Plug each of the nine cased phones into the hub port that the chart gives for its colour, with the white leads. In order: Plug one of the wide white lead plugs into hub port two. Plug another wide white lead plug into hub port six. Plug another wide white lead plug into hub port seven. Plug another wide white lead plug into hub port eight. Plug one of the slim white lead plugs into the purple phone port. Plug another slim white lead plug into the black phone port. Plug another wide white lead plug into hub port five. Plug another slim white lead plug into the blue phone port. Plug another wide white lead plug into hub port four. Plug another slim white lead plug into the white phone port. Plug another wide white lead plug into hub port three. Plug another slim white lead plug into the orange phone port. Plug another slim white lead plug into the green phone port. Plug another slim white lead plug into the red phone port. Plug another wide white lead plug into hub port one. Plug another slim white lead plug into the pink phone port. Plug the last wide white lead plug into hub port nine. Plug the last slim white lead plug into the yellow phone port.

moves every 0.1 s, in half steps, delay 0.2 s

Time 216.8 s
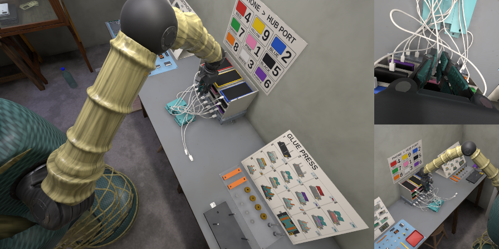C561 R540698413495600497456500590011e484563342

hold
hold
R500500500
hold
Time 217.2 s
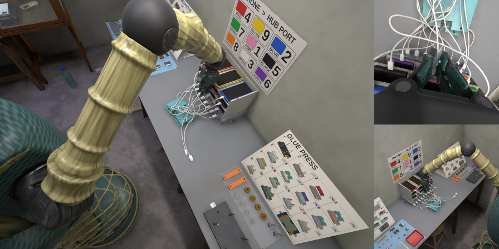C561 R540699414495600498456500590011e485564343

hold
R501500502
R503500503
R504500505
R503500503
R503498503
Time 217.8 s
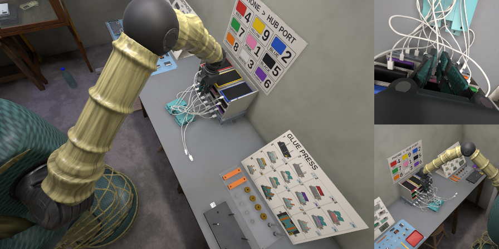C561 R541699414495600498456500590011e485564343

R505498502
R505500502
R505500502
R506500504
